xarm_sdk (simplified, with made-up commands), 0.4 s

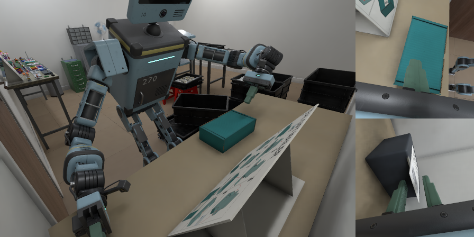R 658 -586 75, 97 -25 -6, 7 1 100, 30. L 597 99 158, -3 -67 -74, -100 5 0, 0. Base. Camera 886 -575 478, -64 59 -50, 70 71 -5
right.set_servo_cartesian([658.0, -586.0, 75.2, 93.6, 1.4, 75.7])
right.set_gripper_position(232)
left.set_servo_cartesian([597.2, 99.3, 158.3, -179.9, -42.4, -92.8])
left.set_gripper_position(0)
base.move(0.0, 0.0, 0.0)

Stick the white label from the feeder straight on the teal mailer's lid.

right.set_servo_cartesian([657.6, -585.7, 75.3, 94.1, 1.7, 75.7])
right.set_gripper_position(0)
left.set_servo_cartesian([596.8, 99.3, 158.4, -179.9, -42.4, -92.8])
